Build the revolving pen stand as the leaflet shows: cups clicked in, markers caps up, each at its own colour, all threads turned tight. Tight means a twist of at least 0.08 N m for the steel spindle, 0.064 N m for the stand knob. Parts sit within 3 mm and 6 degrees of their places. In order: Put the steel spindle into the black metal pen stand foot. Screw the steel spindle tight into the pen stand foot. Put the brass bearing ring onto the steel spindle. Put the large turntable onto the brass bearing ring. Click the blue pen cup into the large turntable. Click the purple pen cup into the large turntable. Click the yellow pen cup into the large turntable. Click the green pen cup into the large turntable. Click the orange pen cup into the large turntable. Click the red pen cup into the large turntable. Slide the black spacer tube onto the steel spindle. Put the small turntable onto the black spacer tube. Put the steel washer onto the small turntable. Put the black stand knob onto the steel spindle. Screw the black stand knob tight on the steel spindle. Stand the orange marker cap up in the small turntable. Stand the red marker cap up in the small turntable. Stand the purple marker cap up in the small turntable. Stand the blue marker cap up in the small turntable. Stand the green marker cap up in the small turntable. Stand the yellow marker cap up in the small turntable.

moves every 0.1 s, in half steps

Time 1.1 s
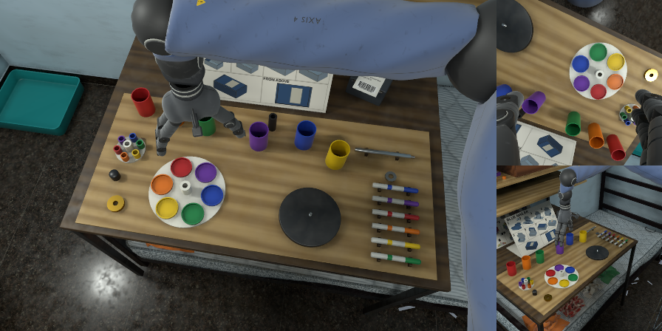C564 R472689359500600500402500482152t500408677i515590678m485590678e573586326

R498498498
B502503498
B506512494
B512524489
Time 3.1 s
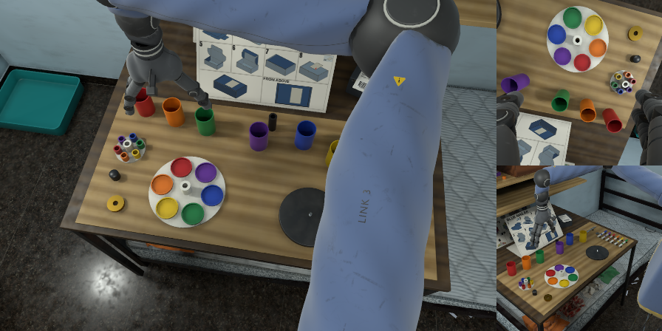C564 R451689383500600499400500499152t500408677i515590678m485590678e545586333

hold
hold
R524504496500494500500t500504500i500496500m500496500e513478491
R548510496502486500500t500512500i500488500m500488500e528450478
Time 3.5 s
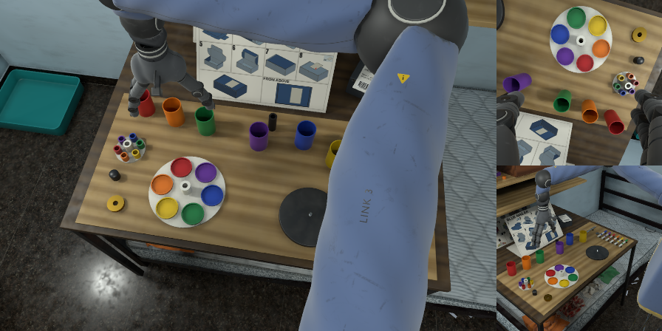C564 R455690383500600499400500496152t500411677i515587679m485587679e546584332

R574514497502480500500e542436467
R594520497502474500500t500510499i500490499m500490499e555448464
R608522498502470502500t500507499i500490499m500490499e576478464
R616526497500468502500t500506500i500489500m500489500e588504465
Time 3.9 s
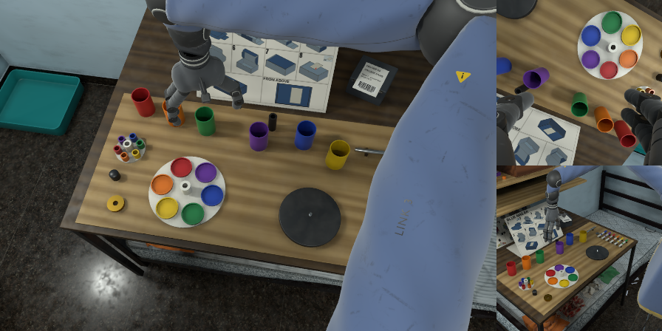C564 R476695382500600501403500475125t500424676i515572678m485572678e559573324

R618528497500468500500t500506500i500488500m500488500e588514465
R618526499502470500500t500507500i500487500m500487500e588528465
R614526498502470500500t500507500i500488500m500488500
R614528496502468500500t500508500i500488500m500488500
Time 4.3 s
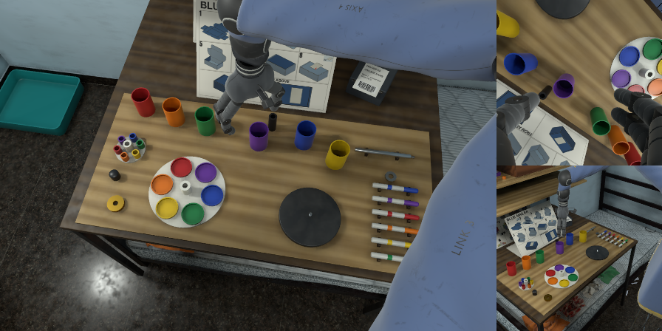C564 R503702382499600502412499452103t500432677i515557678m485557678e579577315

R618526495502468500500t500508500i500488500m500488500
R618526497502468500500t500509500i500488500m500488500e573514452
R616526497502468500500t500510500i500488500m500488500
R616526497502468500500t500510500i500488500m500488500e575544452
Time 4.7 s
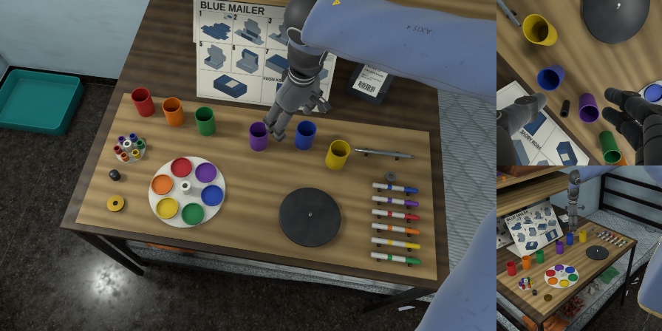C564 R529709382497600502427499432077t500444677i515543678m485543678e595580304

R618528497502470500500t500510500i500488500m500488500e573552452
R618528497502470500500t500511500i500488500m500488500e559532454
R616526497502468500500t500512500i500488500m500488500e557542454
R616524497502468500500t500512500i500495500m500495500e553546456
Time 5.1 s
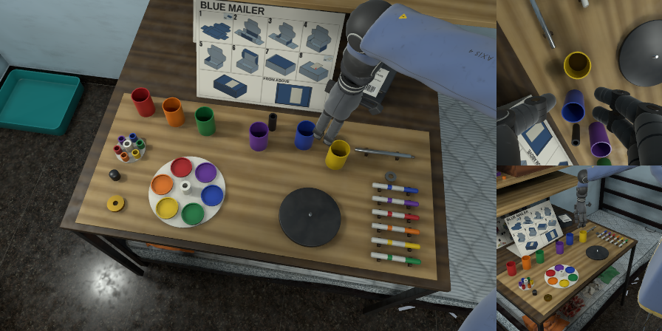C564 R556715382495600502446499416050t500457677i515529678m485529678e610590293

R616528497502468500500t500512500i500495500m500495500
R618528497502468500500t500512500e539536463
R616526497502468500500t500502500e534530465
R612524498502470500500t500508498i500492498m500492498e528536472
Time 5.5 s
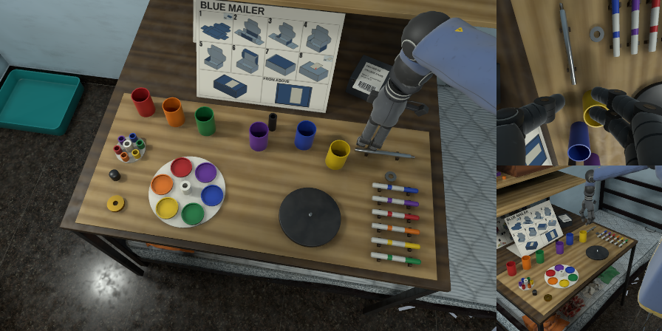C564 R582722382494600502468499405036t500467677i515526678m485526678e619596284

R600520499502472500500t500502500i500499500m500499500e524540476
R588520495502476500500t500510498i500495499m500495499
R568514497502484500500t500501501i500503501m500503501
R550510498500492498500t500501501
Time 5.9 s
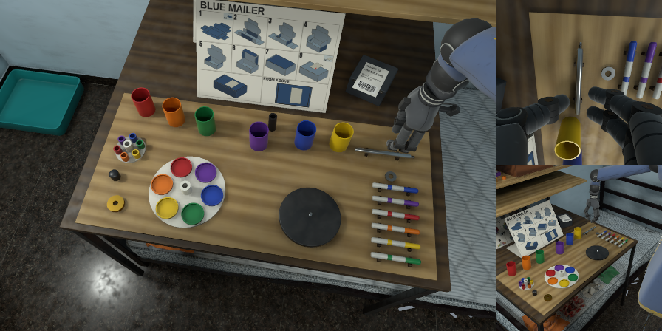C564 R600727382492600501483500401027t500474676i515523678m485523678e624602279

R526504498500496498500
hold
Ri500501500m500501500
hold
